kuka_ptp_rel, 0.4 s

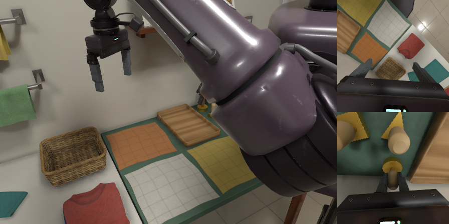R joints 14 78 -38 73 -41 -10 100, 464 -619 49, 37 -18 -91, 43 90 0, 24. L joints 131 0 -117 74 -78 47 159, 512 -17 406, 0 0 -100, 0 100 0, 110. Torso joints 803. Base. Camera 102 451 648, 40 -76 -51, -89 -45 -4

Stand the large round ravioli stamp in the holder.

R: PTP_REL {A1 -0.20, A2 0.16, A3 0.01, A4 0.10, A5 0.08, A6 0.16, A7 0.10}
R: GRIP(0.0)
